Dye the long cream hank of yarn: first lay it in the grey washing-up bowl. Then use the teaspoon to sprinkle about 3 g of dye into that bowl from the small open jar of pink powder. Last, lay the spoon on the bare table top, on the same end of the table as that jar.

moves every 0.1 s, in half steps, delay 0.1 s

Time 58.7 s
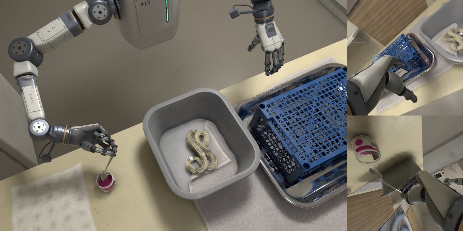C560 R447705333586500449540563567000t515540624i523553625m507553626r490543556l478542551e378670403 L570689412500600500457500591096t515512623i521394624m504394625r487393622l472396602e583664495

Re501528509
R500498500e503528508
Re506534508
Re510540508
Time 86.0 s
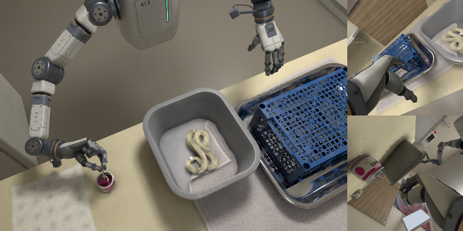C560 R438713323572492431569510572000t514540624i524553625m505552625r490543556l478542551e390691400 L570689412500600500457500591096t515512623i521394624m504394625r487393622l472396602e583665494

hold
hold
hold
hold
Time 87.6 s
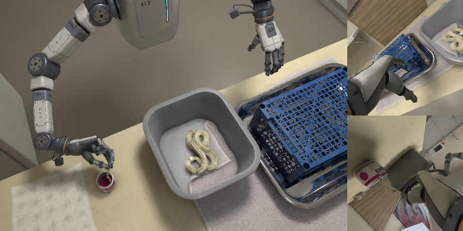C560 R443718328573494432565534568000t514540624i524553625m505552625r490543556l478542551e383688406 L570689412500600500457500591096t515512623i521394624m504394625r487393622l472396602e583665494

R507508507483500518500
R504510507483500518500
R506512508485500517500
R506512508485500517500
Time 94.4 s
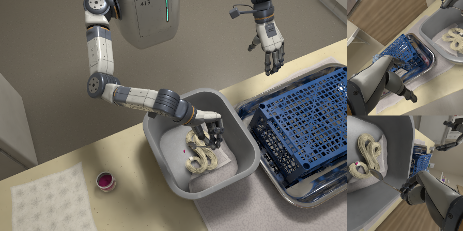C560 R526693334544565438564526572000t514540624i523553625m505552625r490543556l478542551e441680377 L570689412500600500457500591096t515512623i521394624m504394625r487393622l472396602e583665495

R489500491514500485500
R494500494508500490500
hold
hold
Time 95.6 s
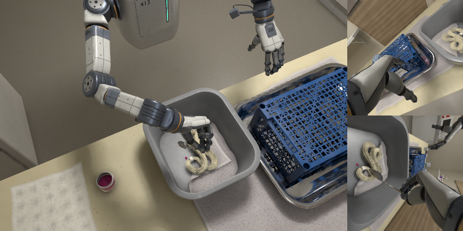C560 R516690330540574446563521575000t514540624i523552625m505552625r490543556l478542551e439675375 L570689412500600500458500591096t515512623i521394624m504394625r487393622l472396602e583665495

R415486499499488549500
R404498507498482543500
R399510515495476535500
R398520521493470529500e428498498
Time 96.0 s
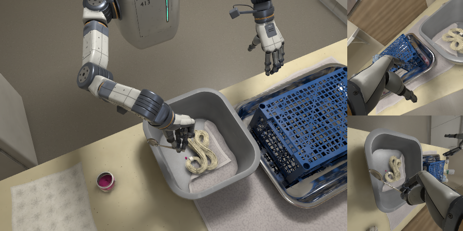C560 R497687330516584447547541579000t514540624i523552625m505552625r490543556l478542551e438664374 L570689412500600500458500591096t515512623i521394624m504394625r487393622l472396602e583665495

R400528527494466523500e408492504
R404532529493466519500e401482511
R403536532495464518500e402486520
R403540532495464518500
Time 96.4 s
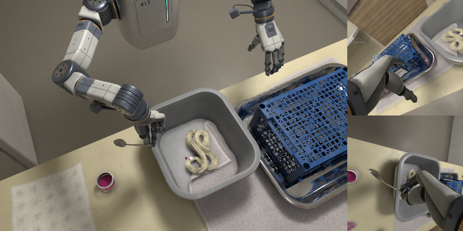C560 R475692336513583446519552583000t514540624i523552625m505552625r490543556l478542551e419663375 L570689412500600500457500591096t515512623i521394624m504394625r487393622l472396602e583665494

R408550528494468516500
R416560526496474515500
R431574520495484513500
R447590514493492512500
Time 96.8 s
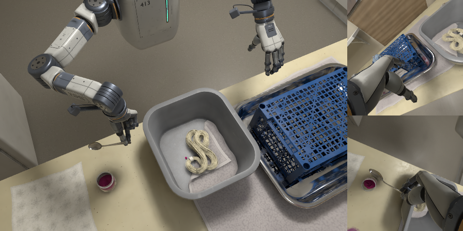C560 R455703342515582445492556582000t514540624i523552625m505552625r490543556l478542551e401664382 L570689412500600500458500591096t515512623i521394624m504394625r487393622l472396602e583665494

R467600505493500507500
R484604498493508504500
R495596496494512502500
R499590498496512501500
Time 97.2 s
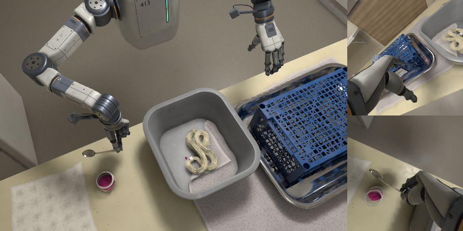C560 R447724343510580441487560579000t514540624i523552625m505552625r490543556l478542551e394670387 L570689412500600500457500591096t515512623i521394624m504394625r487393622l472396602e583665494

R499568498498508501500
R500546500
R500530500
R500524500
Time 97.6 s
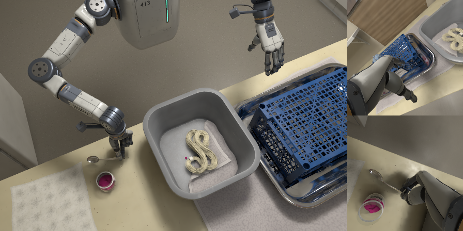C560 R447741343506579439492561579000t514540624i523553625m505552625r490543556l478542551e396676387 L570689412500600500457500591096t515512623i521394624m504394625r487393622l472396602e583665494

R500522500
R500518500
R500510500
R500506500t499511496m501497498
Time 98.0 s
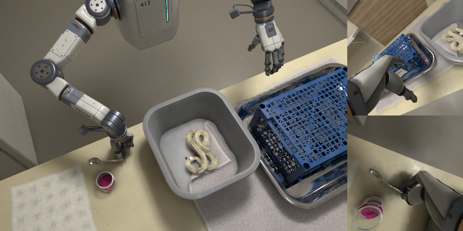C560 R447744343507579439492561579000t514539624i523552625m505551625r490543556l478542551e396677387 L570689412500600500457500591096t515512623i521394624m504394625r487393622l472396602e583665494

hold
hold
R497502499498502501500t500508497i499496498m500499499
R497500499t500503499i500499499m499500500
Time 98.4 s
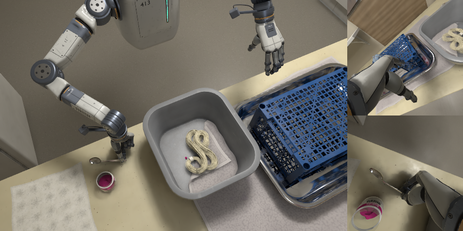C560 R447744343507579439492561579000t514539624i523552625m506551624r490543556l478542551e396677387 L570689412500600500458500591096t515512623i521394624m504394625r487393622l472396602e583665494

R497498499t500499500i500501500m500501500
R497496499t500497500i500503500m500503500
R498496501t500495500i500505500m500505500
R499498503t500488500i500512500m500516500r500498504l500498504
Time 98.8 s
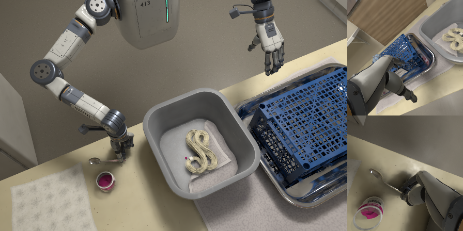C560 R447744343506579439492562578001t514537624i523553625m506552625r490543556l478542551e396677387 L570689412500600500457500591096t515512623i521394624m504394625r487393622l472396602e583665494

Rt501491500m500516500r500499504l500499503
R501498502i501508501m500517501r500498507l501498506
R499494503i501504501m500516503l501499503
R499484503m500515503r500500504l500500502
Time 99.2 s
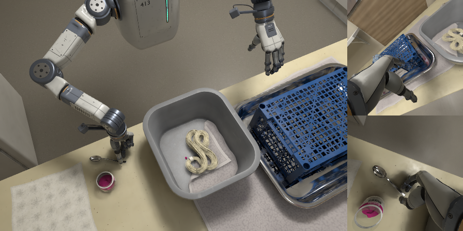C560 R447743343506578438492562578021t514527624i523564625m506561622r490541560l478540554e396676387 L570689412500600500457500591096t515512623i521394624m504394625r487393622l472396602e583665494

R498466501504500499500m500511503r500500502l500500502
R499446498507500500500m500502501r500500502
R501428494514500503500m500493500
R501416494518500502500m500491500r500500501l500500502
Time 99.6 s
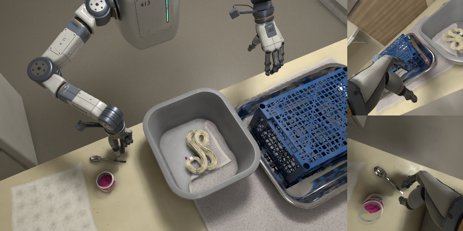C560 R446735343506580441492560580029t515527624i524566625m506576626r490541565l478540558e395674387 L570689412500600500457500591096t515512623i521394624m504394625r487393622l472396602e583665494

R501414494518498502500r500500501
R502422496518498502500m500497500
R502442496514500503500
R501462497508502502500
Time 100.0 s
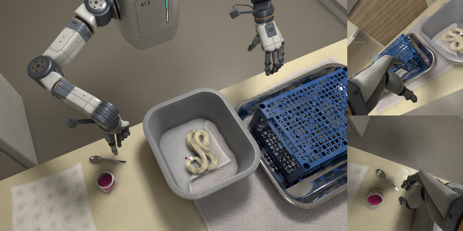C560 R447718343506588453491548587025t515527624i524566625m506567626r490541566l478539559e399669383 L570689412500600500457500591096t515512623i521394624m504394625r487393622l472396602e583665494

R499482498
R500494500501500502500
hold
hold
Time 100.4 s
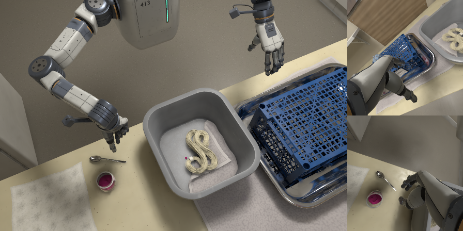C560 R447712343505590456491544589025t515527624i524566625m506567626r490541566l478539560e401668382 L570689412500600500458500591096t515512623i521394624m504394625r487393622l472396602e583665494

hold
hold
hold
hold
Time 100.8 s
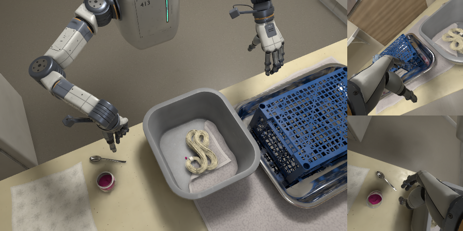C560 R447712343504590456491544589025t515527624i524566625m506567626r490541566l478539560e401668382 L570689412500600500458500591096t515512623i521394624m504394625r487393622l472396602e583665494

hold
hold
hold
hold
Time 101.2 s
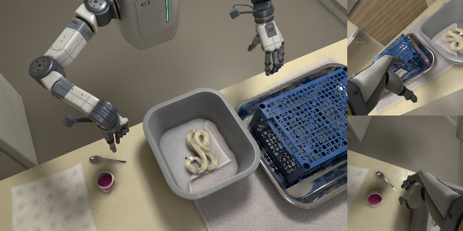C560 R447712343504590456491544589025t515527624i524566625m506567626r490541566l478539560e401668382 L570689412500600500457500591096t515512623i521394624m504394625r487393622l472396602e583665494

done
